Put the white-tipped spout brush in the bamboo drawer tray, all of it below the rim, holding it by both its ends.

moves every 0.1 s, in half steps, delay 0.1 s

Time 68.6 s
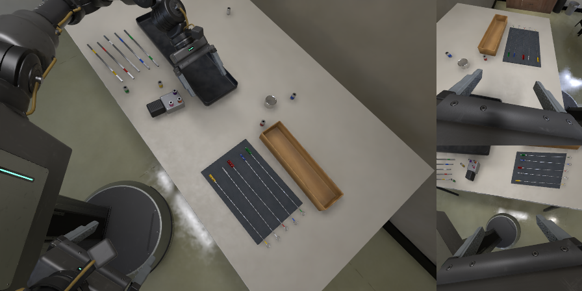C569 R462615246516590541587507451110e463533159 L501651358552564443421510440110e407619411

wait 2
B502500504
B508500514
B517500530
L502502502 B525501545
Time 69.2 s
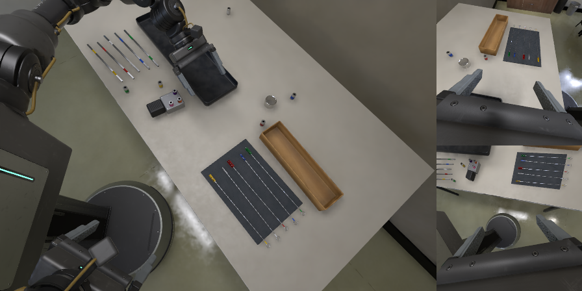C569 R464614247515590542588507453110e470533162 L500650360553564445423511438110e404619412

L504504504 B533502559
L502504504 B537502566
R500500504 B541503571
L498500502 B541503572
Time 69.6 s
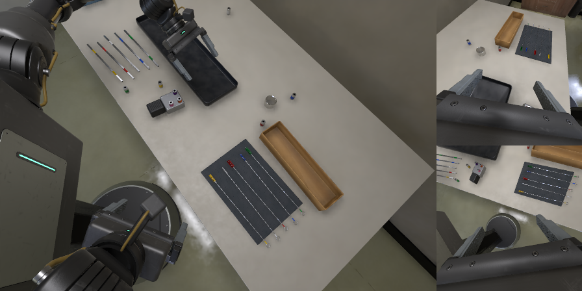C569 R479615262508590544595507469110e501533181 L495651380562564455434510425110e389619414

B541503572
B537502564
B533502557
L500498498 B525501543
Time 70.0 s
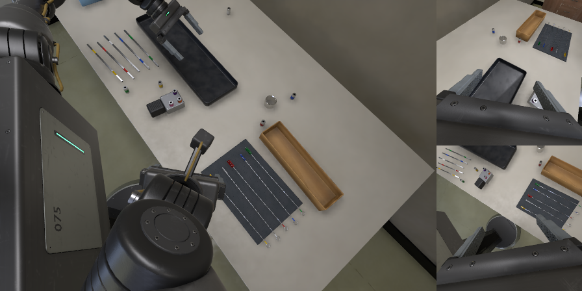C569 R492615283499590544599507489110e529533206 L484651401570564468451510414110e375619412

B516501529
R495498494 B507500513
L499496494
R497498494
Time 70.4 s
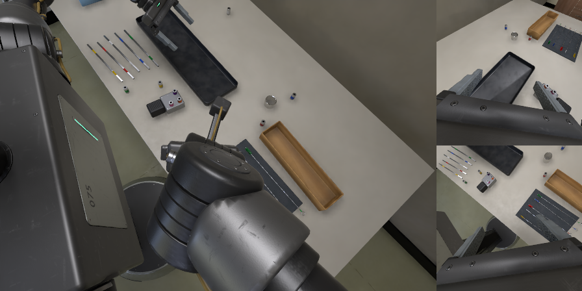C569 R496615290495590544600507496110e536533213 L479651408572564473457510410110e371619412

hold
hold
hold
hold
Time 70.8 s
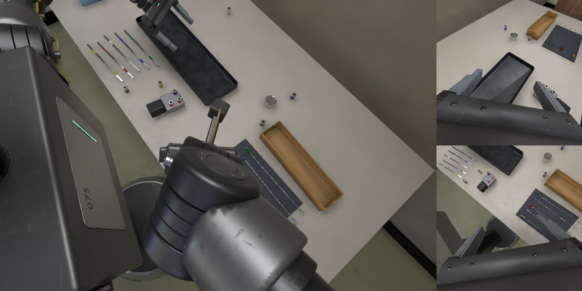C569 R496615290496590544600507496110e536533213 L480651407572564473457510410110e371619412

hold
hold
hold
hold
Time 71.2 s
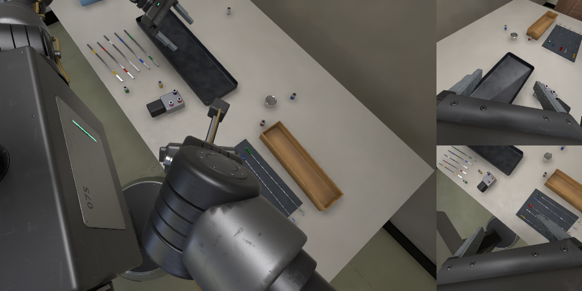C569 R496614289496590544600507496110e536533213 L480651407572564473457510410110e371619412

R509506493500498500500e488484483 L505502485500502502500
R520514484500494500500e478472464 L511502467502504504500
R535524472502490500500e477474450 L518502444502506504500
R547532465502486500500e498504444 L525504427503508506500
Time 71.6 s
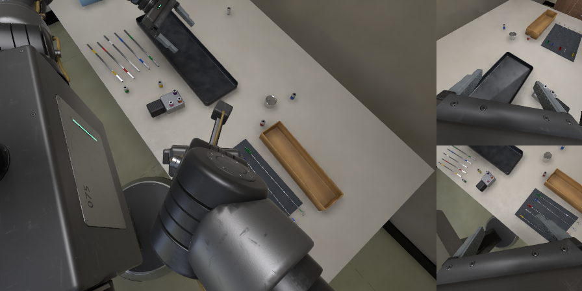C569 R498617288494590544600507499110e533529207 L481651403570565472455510411110e373616414

R547532465502486498500 L525506427503510506500
R541530472502490500500 L522506437503508506500
R538526474500490500500 L518506444503506506500
R536526474500490500494 L516506444501506506494e546510513
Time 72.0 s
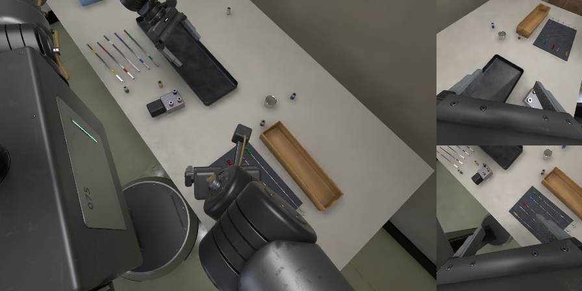C569 R508623281491589545600506508110e537537197 L486653389566569470450510414110e380606419

R541532470502488498500 L521506431501508506500e569580503
R551538465502486498485 L526510419503510506484
R560546458502484498500 L533510408505512508500e613572500
R564550453502482498491 L536512400505514510491e631542501
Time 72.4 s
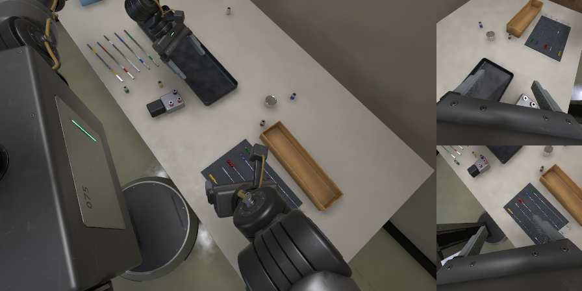C569 R517630275488589544598505517094e542548186 L490655374561572467445509417094e397621419

R565554451502480498500 L537514394505514512500e645520499
R567556451502480498490 L535516394505514512490e646502493
R566558453502480498500 L533518394505514510500e645490485
R564558455502482498490 L533520394505514510490e646482475
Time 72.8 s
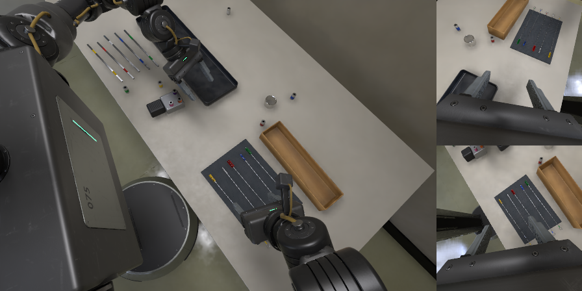C569 R531641265482588543595503531075e543561174 L498658352552578464436507424075e427623418

R562560455502482498500 L533522394503514512500e645478463
R562562457502480498491 L533524396503512512490e638468456
R560566458500480498500e507550489 L533528396505512512500e631462448
R558568460500480498490 L532532398505514510491e622462437
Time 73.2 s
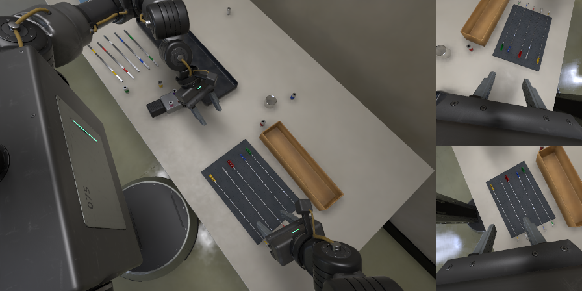C569 R544654256477588542590502544056e544571170 L505663330542582462429505430055e457617409

R552572462502482498500 L532538402503514510500e605474431
R549578469502480498494e513554509 L532546404503514510494e595484424
R538578476502482498500 L530552417503512510500e577506424
R527572485502488498500 L523552433503508508500e552526436
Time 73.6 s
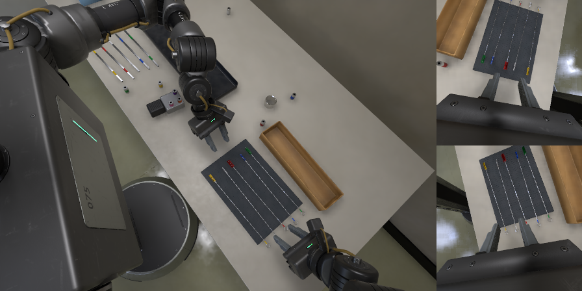C569 R555670248472588539582501557040e547581172 L512672310533586461422501437040e477614394

R514556495500494498500 L516546456500504504500
R502540502 L507538475500502500500
R498522504500500498500 L503524492
R498510502
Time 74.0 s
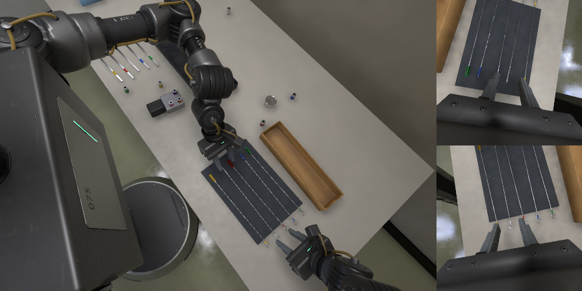C569 R557681247471588538580501560040e549586175 L516681302529588462420500440040e480620387

hold
L500500498
hold
hold
